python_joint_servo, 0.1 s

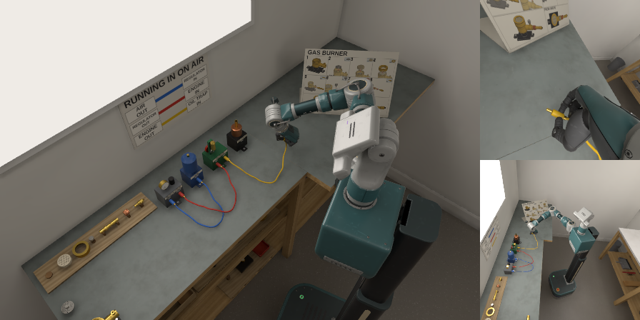R joints 79 76 -102 98 -109 92 -1, 412 -475 50, 28 -6 -96, -83 -51 -21, 2, tips 18 34 106, 19 56 108, 7 46 62, -10 43 56, -22 42 50. Torso joints 755. Base. Camera 74 571 1227, 30 -56 -77, -89 -45 -3
arm.servo_j([1.372, 1.333, -1.779, 1.715, -1.906, 1.598, -0.010])
arm.gripper.move(0.002)
arm.move_thumb(0.018, 0.034, 0.106)
arm.move_index(0.019, 0.056, 0.108)
arm.move_middle(0.007, 0.046, 0.062)
arm.move_ring(-0.010, 0.043, 0.056)
arm.move_little(-0.022, 0.042, 0.050)
torso.move(0.755)
base.move(0.000, 0.000, 0.000)

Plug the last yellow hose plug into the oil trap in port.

arm.servo_j([1.368, 1.340, -1.772, 1.791, -1.962, 1.538, -0.078])
arm.gripper.move(0.000)
arm.move_thumb(0.019, 0.040, 0.103)
arm.move_index(0.020, 0.050, 0.104)
arm.move_little(-0.021, 0.041, 0.051)
